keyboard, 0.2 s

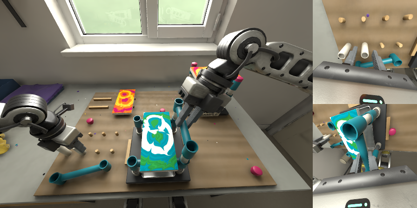R 79 253 176, -40 89 -23, 91 41 3, 20. L -301 391 162, 0 100 -1, 97 0 -23, 44. Base. Head -2 45. Camera 463, 0 71 71, 100 0 0

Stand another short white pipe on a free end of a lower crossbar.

R> f10 x20 L> f11
